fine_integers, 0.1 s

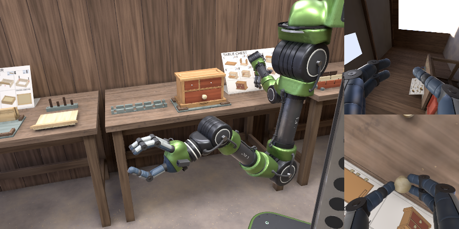R 363 -737 869, -4 -19 -98, 22 96 -19, 21, tips 0 -19 144, 12 19 146, -12 18 147. L 390 663 1114, 56 79 26, 15 21 -97, 40, tips 0 29 145, 12 -28 147, -12 -28 147. Base. Camera 28 1109 1489, 45 -79 -41, -88 -47 -5
36292,-73662,86925,-3457,-30912,3013,2068,0,-1920,14447,1152,1870,14639,-1151,1846,14655,38998,66297,111441,-12689,4018,-5212,3999,0,2899,14546,1151,-2818,14698,-1151,-2803,14677,0,0,0

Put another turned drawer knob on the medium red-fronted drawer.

38679,-68268,88040,-1494,-30494,5958,589,0,-896,14059,1151,970,14342,-1152,993,14365,38989,66294,111453,-12693,4024,-5217,4004,0,2904,14542,1151,-2828,14692,-1152,-2812,14672,13,-14,-2
